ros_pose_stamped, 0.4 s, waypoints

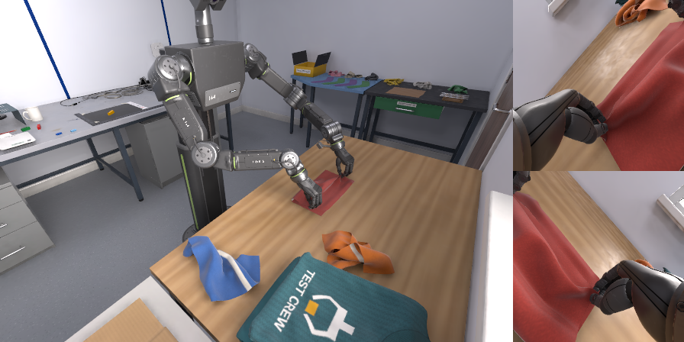R 576 -13 806, 0 0 -100, 98 18 0, 0, tips 14 37 102, 17 48 105, 3 49 105, -11 44 103, -23 45 92. L 582 245 805, 0 0 -100, -98 22 0, 0, tips 15 -36 103, 17 -48 105, 3 -47 105, -10 -42 102, -23 -44 91. Base. Camera 886 -680 1412, -55 63 -54, 76 64 -3
right_pose: {position: {x: 0.5760, y: -0.0131, z: 0.8058}, orientation: {x: -0.639, y: -0.769, z: 0.000, w: 0.001}}
right_gripper: {position: 0.0000}
right_thumb: {thumb_x: 0.0143, thumb_y: 0.0370, thumb_z: 0.1022}
right_index: {index_x: 0.0169, index_y: 0.0481, index_z: 0.1052}
right_middle: {middle_x: 0.0029, middle_y: 0.0490, middle_z: 0.1048}
right_ring: {ring_x: -0.0109, ring_y: 0.0435, ring_z: 0.1025}
right_little: {little_x: -0.0232, little_y: 0.0451, little_z: 0.0915}
left_pose: {position: {x: 0.5825, y: 0.2454, z: 0.8049}, orientation: {x: 0.625, y: -0.781, z: -0.001, w: 0.000}}
left_gripper: {position: 0.0000}
left_thumb: {thumb_x: 0.0146, thumb_y: -0.0358, thumb_z: 0.1028}
left_index: {index_x: 0.0175, index_y: -0.0485, index_z: 0.1053}
left_middle: {middle_x: 0.0033, middle_y: -0.0475, middle_z: 0.1046}
left_ring: {ring_x: -0.0104, ring_y: -0.0423, ring_z: 0.1024}
left_little: {little_x: -0.0232, little_y: -0.0443, little_z: 0.0915}
base: {forward: 0.0000, left: 0.0000, turn_left: 0.000}

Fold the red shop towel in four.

right_pose: {position: {x: 0.5817, y: -0.0126, z: 0.7943}, orientation: {x: -0.639, y: -0.769, z: 0.000, w: 0.001}}
right_thumb: {thumb_x: 0.0148, thumb_y: 0.0472, thumb_z: 0.0976}
right_index: {index_x: 0.0166, index_y: 0.0391, index_z: 0.1019}
right_middle: {middle_x: 0.0033, middle_y: 0.0445, middle_z: 0.1029}
right_little: {little_x: -0.0232, little_y: 0.0450, little_z: 0.0915}
left_pose: {position: {x: 0.5867, y: 0.2458, z: 0.7940}, orientation: {x: 0.625, y: -0.781, z: -0.001, w: 0.000}}
left_thumb: {thumb_x: 0.0146, thumb_y: -0.0482, thumb_z: 0.0975}
left_index: {index_x: 0.0168, index_y: -0.0389, index_z: 0.1018}
left_middle: {middle_x: 0.0037, middle_y: -0.0433, middle_z: 0.1028}
base: {forward: 0.0001, left: -0.0001, turn_left: 0.000}
